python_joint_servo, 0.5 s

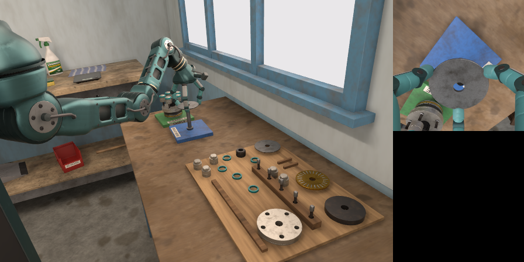R joints -51 66 63 -24 -95 -150, 500 443 123, 0 0 -100, -98 -21 0, 79, tips 0 -49 152, 41 24 152, -41 23 152. Torso joints 473. Base. Camera 286 -580 498, 20 88 -43, 96 -27 -10
arm.servo_j([-0.886, 1.148, 1.091, -0.416, -1.650, -2.623])
arm.gripper.move(0.079)
arm.move_thumb(0.000, -0.049, 0.152)
arm.move_index(0.041, 0.024, 0.152)
arm.move_middle(-0.041, 0.023, 0.152)
torso.move(0.473)
base.move(0.000, 0.000, 0.000)

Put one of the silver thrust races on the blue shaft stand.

arm.servo_j([-0.889, 1.115, 1.126, -0.417, -1.652, -2.620])
arm.gripper.move(0.064)
arm.move_thumb(0.000, -0.032, 0.149)
arm.move_index(0.021, 0.012, 0.147)
arm.move_middle(-0.021, 0.009, 0.147)
